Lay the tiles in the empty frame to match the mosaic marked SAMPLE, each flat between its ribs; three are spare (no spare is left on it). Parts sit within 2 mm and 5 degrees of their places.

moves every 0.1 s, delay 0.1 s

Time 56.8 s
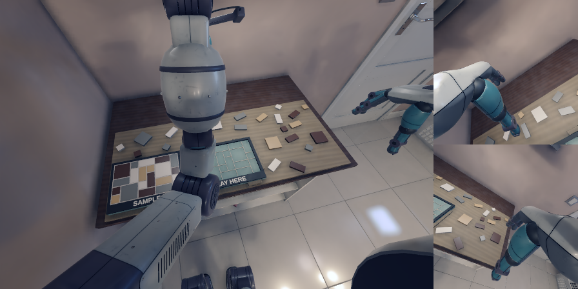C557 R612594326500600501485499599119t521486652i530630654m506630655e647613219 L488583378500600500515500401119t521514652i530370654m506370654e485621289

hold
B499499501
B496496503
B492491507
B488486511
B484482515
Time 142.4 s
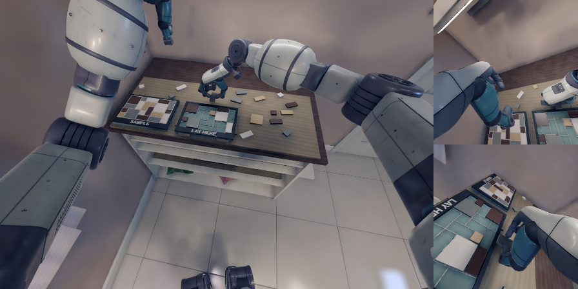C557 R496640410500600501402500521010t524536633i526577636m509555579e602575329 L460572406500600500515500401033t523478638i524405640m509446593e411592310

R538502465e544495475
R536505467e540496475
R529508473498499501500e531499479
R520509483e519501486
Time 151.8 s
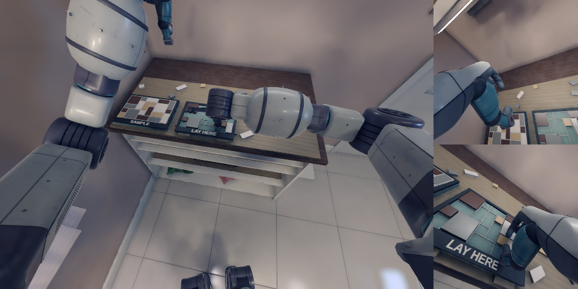C557 R502647376500600500520500598011t524535633i526578635m509555579e609591318 L460572406500600500515500401033t523478638i524405640m509446593e411592311

R500494500t500497500i499505500m500500504
R500491500i499505500m500500507
R500492500t500499500m500498509
R500497500m500499509
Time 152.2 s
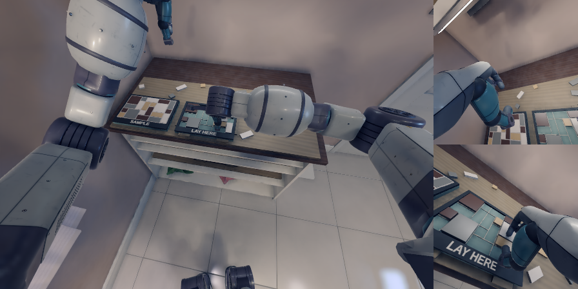C557 R502644376500600500520500598016t524532633i526582635m509554584e609591318 L460572406500600500515500401033t523478638i524405640m509446593e411592311

Rm500500507
hold
Rm500501502
R502497500
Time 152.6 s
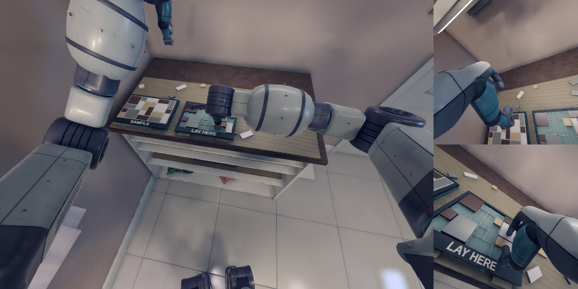C557 R502644376500600500520500598016t524533633i526583635m509554592e609590319 L460572406500600500515500401033t523478638i524405640m509446593e411592311

R504492499m500500501
R515490498500498500500e517488496
R530492496500494500500
R545495494500489500500
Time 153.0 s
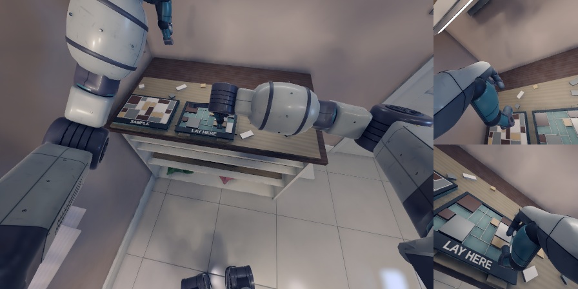C557 R506641375500600500519500598016t524533633i526583635m509554593e612589318 L460572406500600500515500401033t523478638i524405640m509446593e412592310

R552497492499486500500
R555499492499485501500e559472462
R555499492499484501500e557469459
R554499492500484501500e553468456
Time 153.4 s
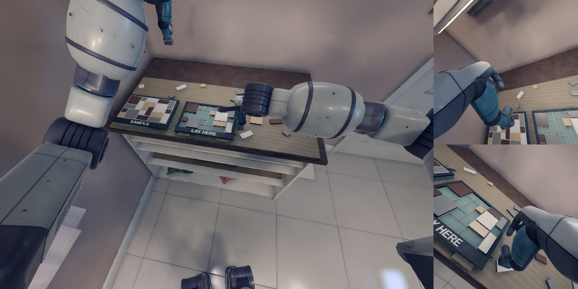C557 R526640372500600500500500600016t524533633i526583635m509554593e632580306 L460572406500600500515500401033t523478638i524405640m509446593e411592311

R554500492500484500500e547469455
R554500492500484501500e542466455
R555500492499484501500
R555500492499484501500
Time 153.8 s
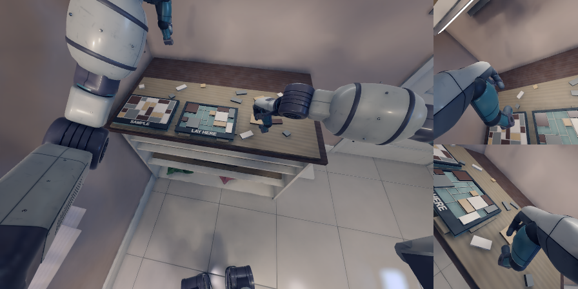C557 R547640369500600500477500597016t524533633i526583635m509554593e651567289 L460572406500600500515500401033t523478638i524405640m509446593e411592311

R554500493499485501500
R552504493500485501500
R549509493500484501500
R538513495500486500500
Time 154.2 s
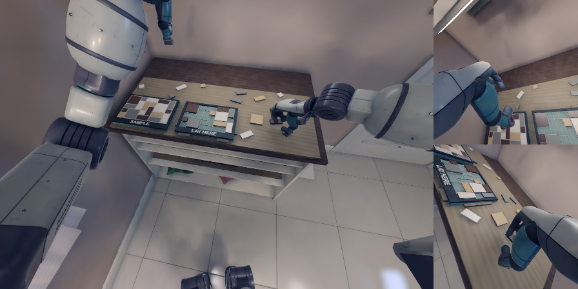C557 R568641366500600500457500590016t524533633i526583635m509554593e663555271 L460572406500600500515500401033t523478638i524405640m509446593e411592311

R522515498499489500500
R508513500499493500500
hold
R500502500500499500500
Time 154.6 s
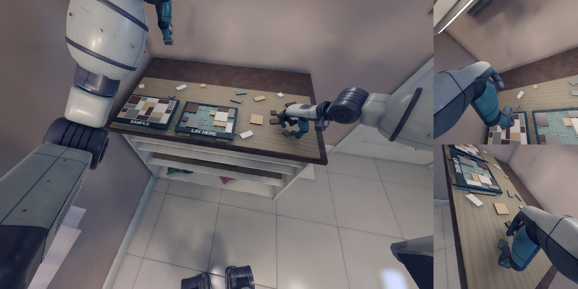C557 R577646365500600500444500583016t524533633i526583635m509554593e666551265 L460572406500600500515500401033t523478638i524405640m509446593e411592310

hold
hold
hold
R500500500
hold
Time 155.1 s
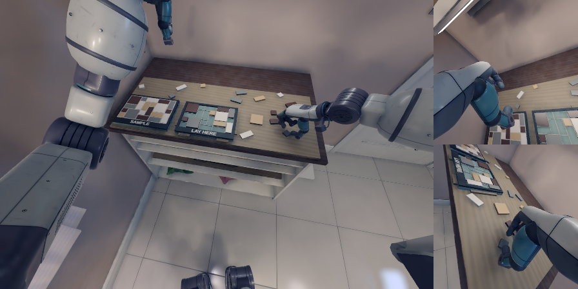C557 R577646365500600500444500583016t524533633i526583635m509554593e666552266 L460572406500600500515500401033t523478638i524405640m509446593e411592311

hold
R500505500500501500500
R500511500500502500500
R500512500
R500509501t500502500i500498500
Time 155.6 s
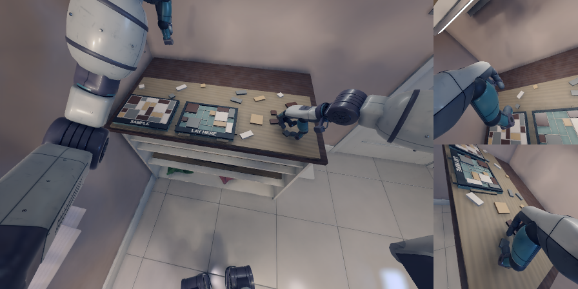C557 R577648365500600500445500584016t524533633i526583635m509554593e666552266 L460572406500600500515500401033t523478638i524405640m509446593e411592311

R500505501t500505500i501495500
hold
Ri501495500
Rt500502500i500495500
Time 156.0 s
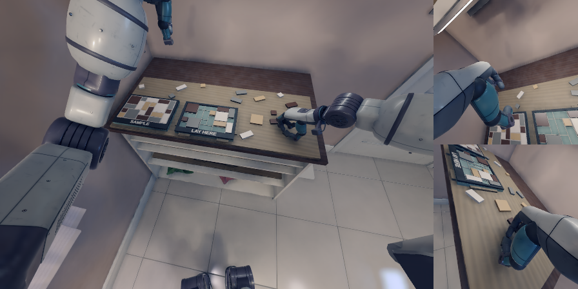C557 R577651365500600500446500584010t524536633i526579635m509554593e665553267 L460572406500600500515500401033t523478638i524405640m509446593e411592311

Rt500498500i500499500
Rt500501498i500497498m500500498
Rt501504497i501495497m500499496
Rt501505497
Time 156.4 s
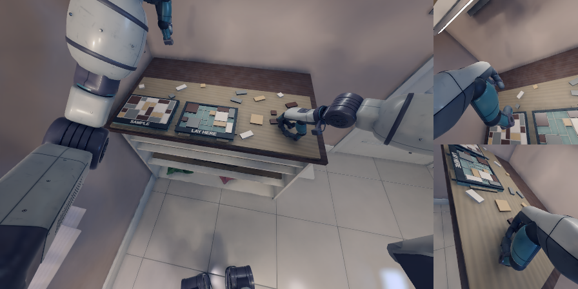C557 R577651365500600500446500584010t524535633i526577635m509554593e665553267 L460572406500600500515500401033t523478638i524405640m509446593e411592311

Rt500507498i501493498m500500496
R500496500t500507498m500500496
R500490500m500500496
R493481503500498500500m500500496
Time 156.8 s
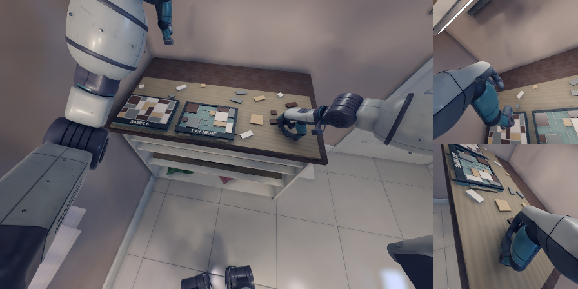C557 R577650365500600500446500584009t524536633i526577636m509554587e665553266 L460572406500600500515500401033t523478638i524405640m509446593e411592311

R480473508500495500500
R465475514500492500500m500500496e490504524
R453485518500490500500e483513535
R447495521500488500500m500501497e477520542
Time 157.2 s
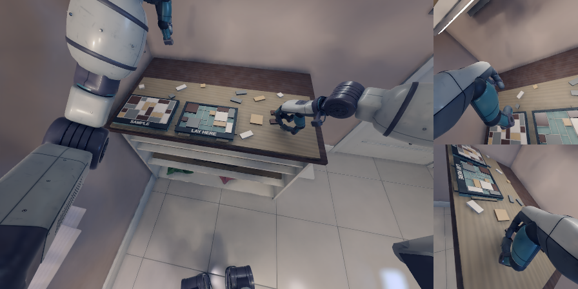C557 R570641368500600500441500581009t524536633i526577636m509554583e664553270 L460572406500600500515500401033t523478638i524405640m509446593e411592311

R445500521499488500500e473523544
R444500522500488500500e470521545
R444499522500488500500m500501498e468518544
R445500521500488500500e465516544
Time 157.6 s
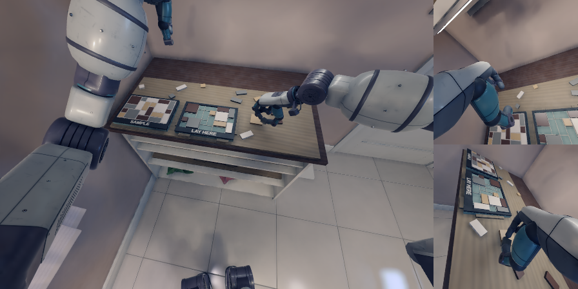C557 R548640376500600499428500570010t524536633i526577636m509555580e654562287 L460573406500600500515500401033t523478638i524405640m509446593e411592310

R445500521500488501500
R445500521501488501500
R444500522501488500500
R445500521501488500500
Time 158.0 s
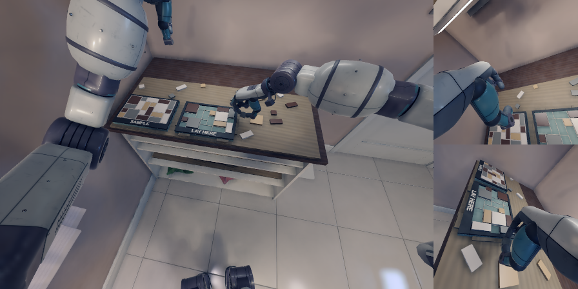C557 R526640384500600499418500557010t524536633i526577636m509555578e639568305 L460572406500600500515500401033t523478638i524405640m509446593e411592311

R445500521500488500500e453509537
R445500521500488500500e452506535
R444499522501488500500e449506533
R446502520501488501500e448508529
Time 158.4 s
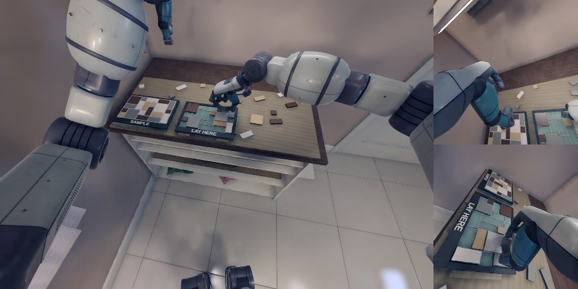C557 R504640393500600499409501542010t524536633i526577636m509555578e620572320 L460572406500600500515500401033t523478638i524405640m509446593e411592311

R449501520501488501500
R459505516500490500500
R472508510500492500500
R486508505501495500500
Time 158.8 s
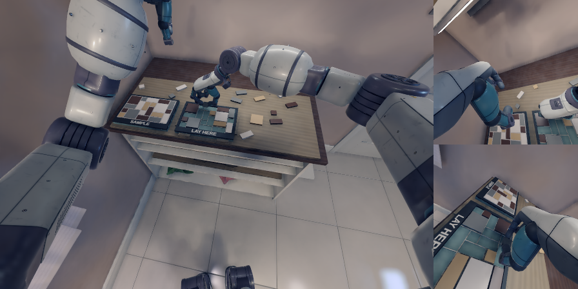C557 R484641401500600499404500526010t524536633i526577636m509555578e600575330 L460573406500600500515500401033t523478638i524405640m509446593e411592311

hold
Ri502493496
hold
hold
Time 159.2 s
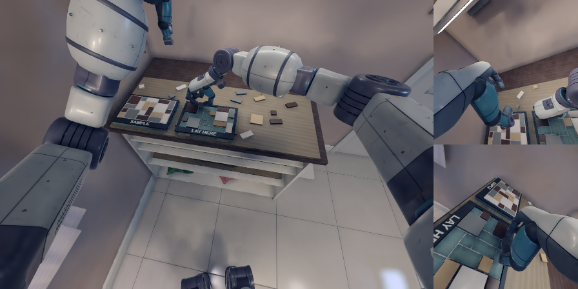C557 R480643402500600500402500522010t524536633i526577636m509555578e595577332 L460572406500600500515500401033t523478638i524405640m509446593e411592311

hold
R501502500
R502504500
R502507500
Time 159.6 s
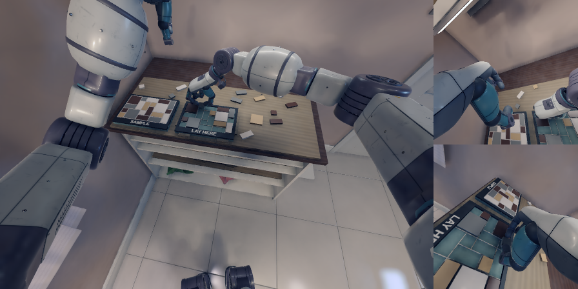C557 R480643402500600500402500522010t524536634i527577635m509555578e596577332 L460572406500600500515500401033t523478638i524405640m509446593e411592310

R501508500t501506498i500495498
R500506500t500502499i500498499
Rt500499500i500501500
hold
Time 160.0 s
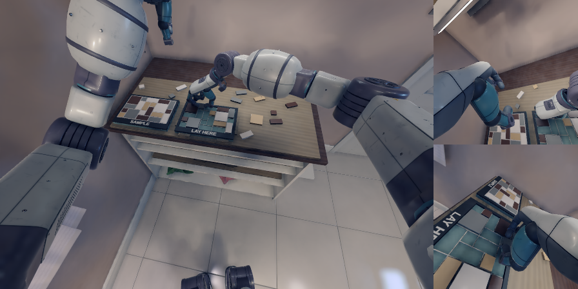C557 R481646402500600500402500522010t524535634i527577635m509555578e595578331 L460572406500600500515500401033t523478638i524405640m509446593e411592310

R500499500t500498500i500501500
R500495500t500497500i499505500m500499504
R500491500i499506500m500500507
R500492501t500499500i499505500m500500507
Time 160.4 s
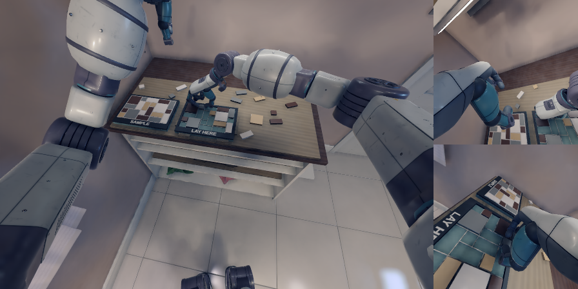C557 R481645402500600500402500522013t524533634i527578635m509555579e595578331 L460572406500600500515500401033t523478638i524405640m509446593e411592311

Rm500500508
R500500500m500500507
Rm500499506
hold
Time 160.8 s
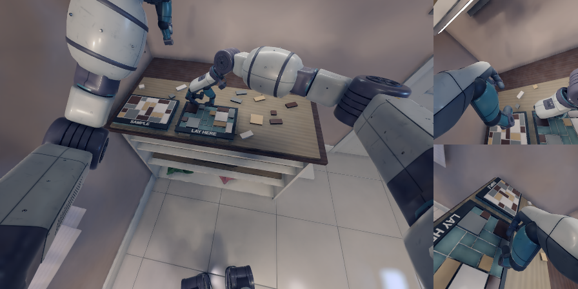C557 R481643403500600500402500522016t524532634i526583635m509555589e596577332 L460572406500600500515500401033t523478638i524405640m509446593e411592311

R499497501500502500500m500500502
R497493503500505500500
R491491512500510500500e493491506
R482493524500514500500e481491510
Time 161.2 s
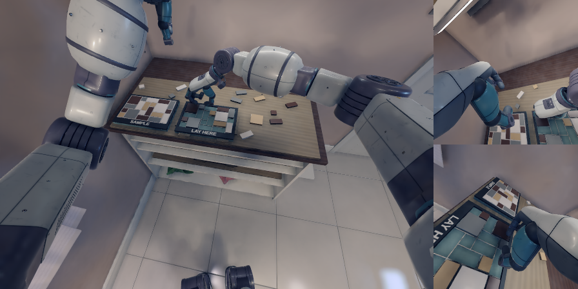C557 R480642403500600500403500525016t524532634i526583635m509554593e596577332 L460572406500600500515500401033t523478638i524405640m509446593e411592311

R474496534500517500500e468493513
R469498539500518500500e460496514
R469499541501518500500e457496513
R469500541501518500500e453496512
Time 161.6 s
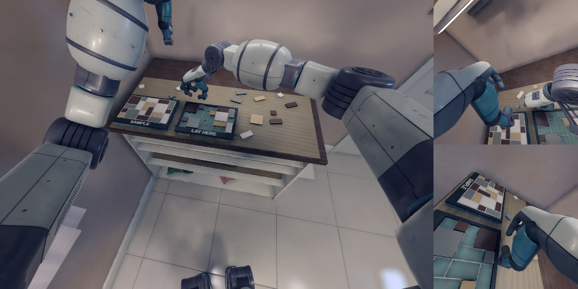C557 R471640415500600499411500545016t524532634i526583635m509555593e585574336 L460572406500600500515500401033t523478638i524405640m509446593e411592311

R469499541502518500500e450495511
R468501541502518500500e446495509
R469504540502519499500
R471507538501519499500
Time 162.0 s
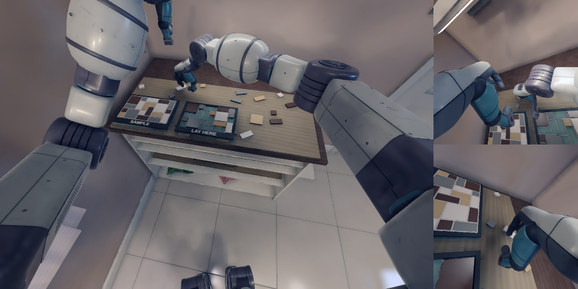C557 R459640431500600499425501566016t524532634i526583635m509555593e565572341 L460572406500600500515500401033t523478638i524405640m509446593e411592311

R478512529501516500500
R487515517502513500500
R496512507503509500500
R499506502
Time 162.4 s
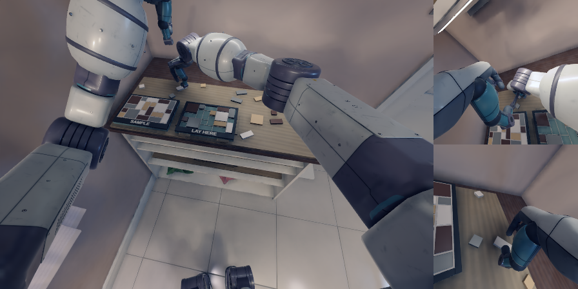C557 R451644443500600498441501581016t524532634i526583635m509555593e545572341 L460572406500600500515500401033t523478638i524405640m509446593e412592310

hold
hold
hold
hold
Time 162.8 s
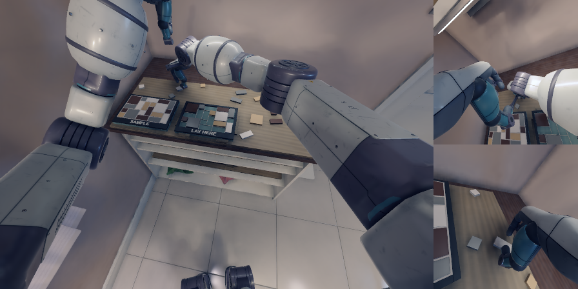C557 R450645444500600500444500583016t524532634i526583635m509555593e544572341 L460572406500600500515500401033t523478638i524405640m509446593e411592311

hold
hold
R500506499
R500512499499501500500
R499514499
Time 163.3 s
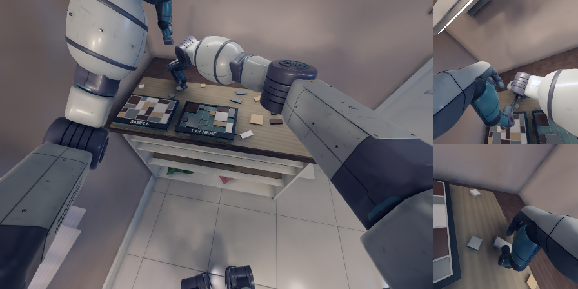C557 R450646444500600500444499583016t524532634i526583635m509555593e544573341 L460572406500600500515500401033t523478638i524405640m509446593e411592311

R499509500t500502500i500498500
R500505500t500505500i500495500
hold
R500501500i500495500
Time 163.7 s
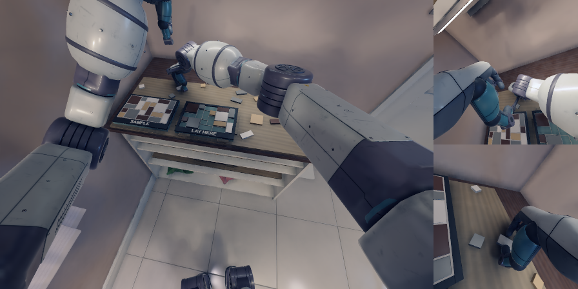C557 R450650443500600499445500583014t524534634i526582635m509555593e542575340 L460572406500600500515500401033t523478638i524405640m509446593e411592310

Rt500502500i500495500
Rt500497500i500499500
Rt501500498i501497498m500500499
Rt501503497i501496497m500499496
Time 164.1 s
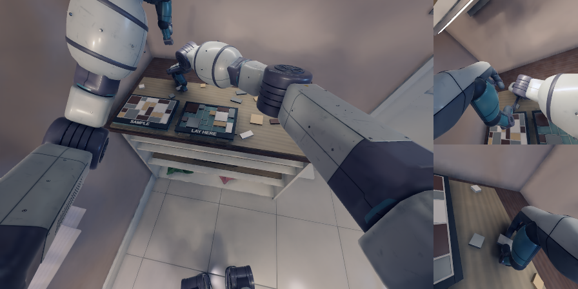C557 R450651443500600499445500583010t524536634i526578636m509555593e542575340 L460572406500600500515500401033t523478638i524405640m509446593e411592311

Rt501505497i501495497
Rm500500496
R500496500t500506498i501493498m500500496
R500490500m500500496
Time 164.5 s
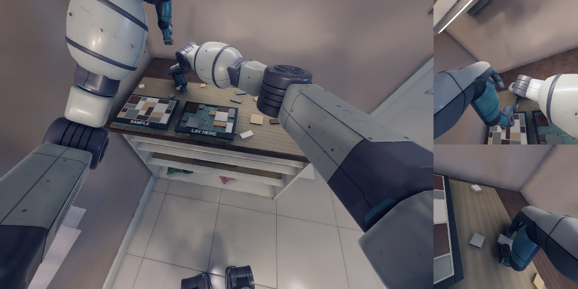C557 R450651443500600499445500583010t525536633i526578635m509554588e542575340 L460572406500600500515500401033t523478638i524405640m509446593e411592311

R504481496500503500500m500500496e516488505
R512474489500508500500t500507498i501493497m500500496
R523474479500512500500
R531484469500516500500m500500496
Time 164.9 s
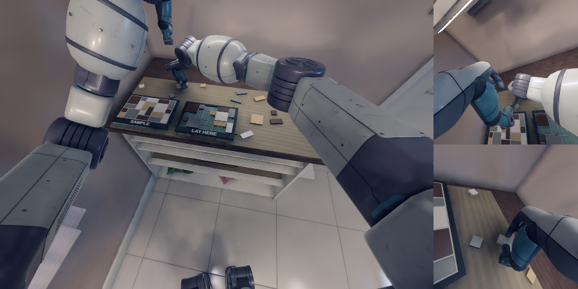C557 R453643440500600500451500587010t524536634i526577635m509554583e549571341 L460572406500600500515500401033t523478638i524405640m509446593e412592310

R536493464500518500500
R537498462499518500500e550500495
R537500462499518499500t501507497m500501498e545500493
R537501462499518499500e540501492
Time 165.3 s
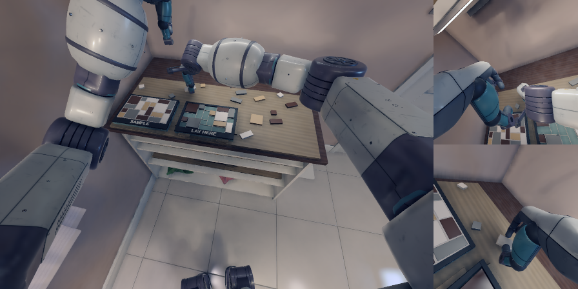C557 R467640426499600501473499596010t524536634i526577635m509554580e570570341 L460572406500600500515500401033t523478638i524405640m509446593e411592311

R537501462499518499500e537505490
R537500462499518499500e534504490
R536502463499518499500e530504490
R535504465499519499500e526505490
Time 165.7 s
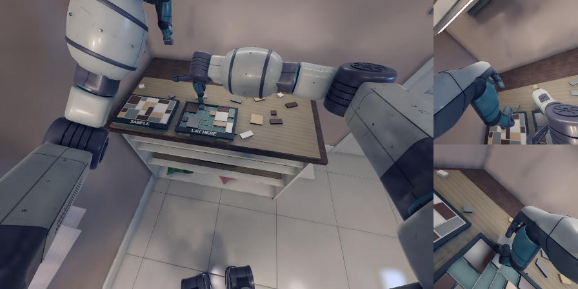C557 R481640411499600501497499600010t524536634i526577635m509555579e586571337 L460572406500600500515500401033t523478638i524405640m509446593e411592311

R528507472498517499500e518507491
R518509481498513499500e507507495
R508509491499508499500
R503506497499504499500
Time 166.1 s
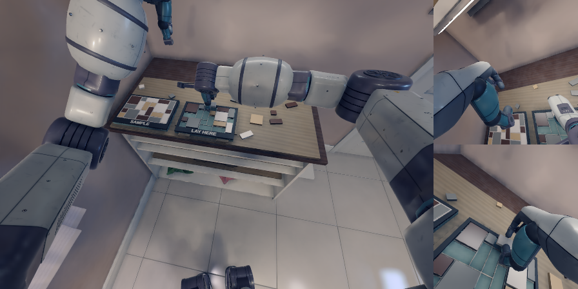C557 R491642401499600501518499598010t524536634i526577635m509555579e595574333 L460572406500600500515500401033t523478638i524405640m509446593e411592311

R500502500
hold
hold
hold
R499502500500501500500
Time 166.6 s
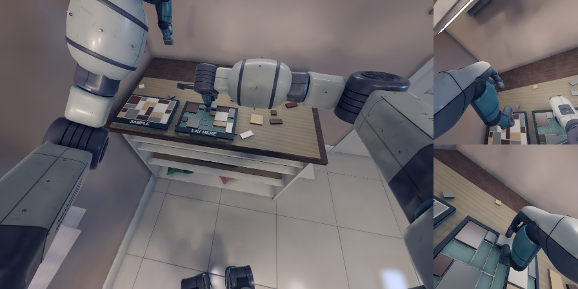C557 R492643401500600500520500598010t524536634i526577635m509555579e594575333 L460572406500600500515500401033t523478638i524405640m509446593e411592311

R499504500500502500500
R499508500
R500509501t501505498i501495498
R500507500t500502499i500498499
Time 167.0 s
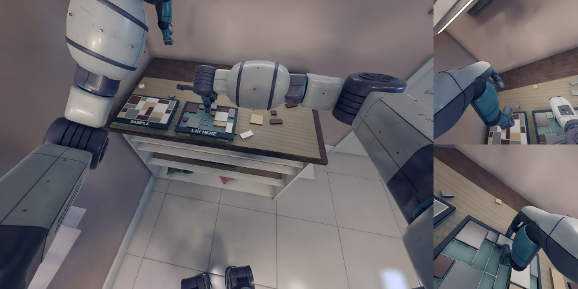C557 R491645401500600500522500598010t524536634i526577635m509555579e593576333 L460572406500600500515500401033t523478638i524405640m509446593e411592311

R500503500t500499500i500501500
hold
R500499500t500498500i500502500
R500494500t500497500i499505500m500499504
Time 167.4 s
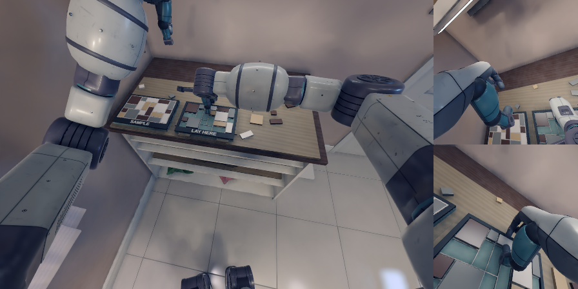C557 R491647401500600500522500598011t524535634i526578635m509555579e593577333 L460572406500600500515500401033t523478638i524405640m509446593e411592311

R500491500t500497500i499506500m500499508
R500492500t500499500m500498509
Rm500500508
Rm500501506
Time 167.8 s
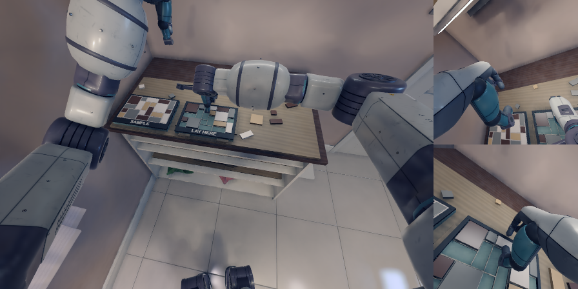C557 R491644401500600500522500598016t524532634i525583635m509553587e593576333 L460572406500600500515500401033t523478638i524405640m509446593e411592311

Rm500501505
hold
R502497501
R504492502
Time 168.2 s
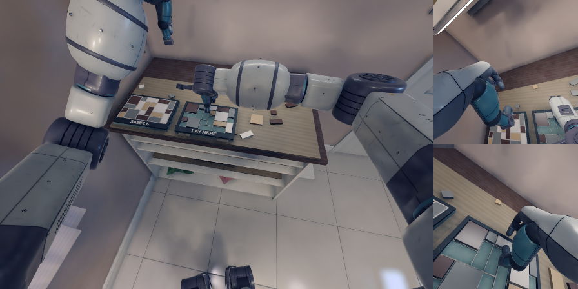C557 R491644401500600500522500598016t524532634i525584635m509554593e593576333 L460572406500600500515500401033t523478638i524405640m509446593e411592311

R515489505500498500500e514490498
R530491509500495500500e528487493
R545495514500492500500e540487487
R551499516500490501500e544488482
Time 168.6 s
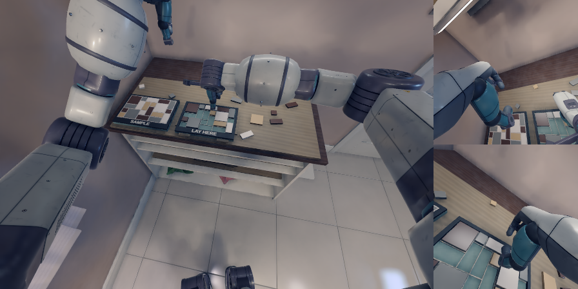C557 R499640403500600500518500598016t524532634i525584635m509554593e599573332 L460572406500600500515500401033t523478638i524405640m509446593e412592311

R554499518500489501500e544488480
R554499518500488501500e542488479
R553501517499488500500e540489478
R553500517500488500500e535489479
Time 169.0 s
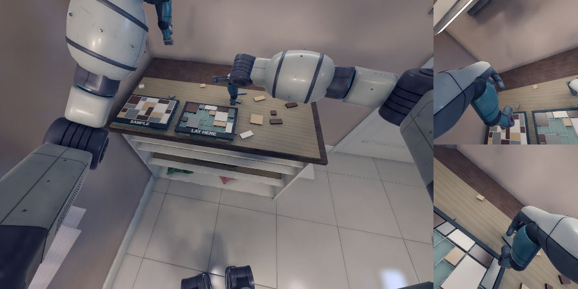C557 R520640410500600500502500600016t524532634i525584635m509554593e616568324 L460572406500600500515500401033t523478638i524405640m509446593e411592311

R553500517500488501500e533488479
R553501517500488501500e530489479
R552503517500488501500e525491481
R548507516500488500500e520494484
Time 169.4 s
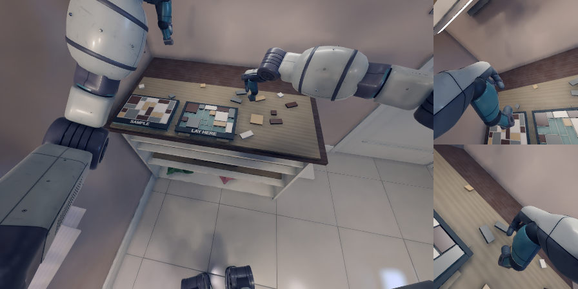C557 R541640417500600500485500599016t524532634i525584635m509554593e629563316 L460572406500600500515500401033t523478638i524405640m509446593e411592311

R538513512500490500500e513498489
R521515507500492500500
R508511503500495501500
R502507500
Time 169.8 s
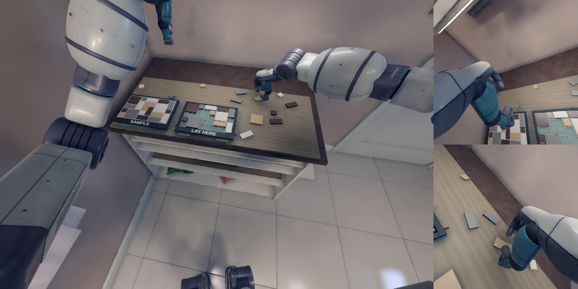C557 R554645421500600500472500596016t524532634i525584635m509554593e635562311 L460572406500600500515500401033t523478638i524405640m509446593e411592310

R500502500500499500500
hold
hold
hold
